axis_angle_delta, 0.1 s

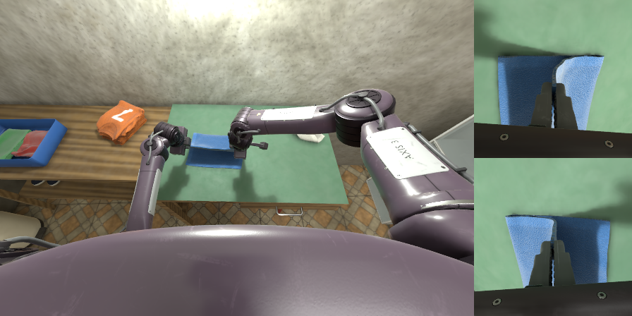R 554 -19 106, 39 -3 -92, -92 7 -39, 2. L 573 231 103, 37 -4 -93, 92 -8 38, 3. Base. Head 0 60. Camera 123 1 778, 50 0 -87, 0 -100 0

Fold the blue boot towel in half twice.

right position: -1.2 0.2 -1.5; rotation: 0.13 0.99 0.00 3.6; gripper: 0.0
left position: -1.0 0.2 -1.4; rotation: 0.13 0.99 0.00 3.6; gripper: 0.0
base: 0.0 0.0 0.0
head: 0.1 0.0
